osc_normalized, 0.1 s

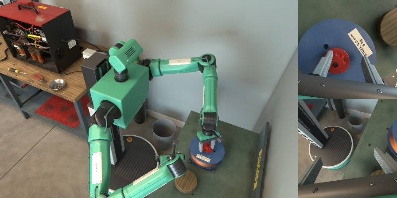R 437 -192 182, -39 59 -71, 84 54 0, 110. L 605 -31 141, 14 -14 -98, -73 -68 -1, 60. Base. Camera 623 -788 1204, -32 64 -70, 89 45 0

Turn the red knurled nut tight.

[0.000, 0.000, 0.000, 0.000, 0.000, 0.000, -1.00, -0.040, -0.014, -0.001, 0.000, 0.000, 0.000, -0.09, 0.000, 0.000, 0.000]
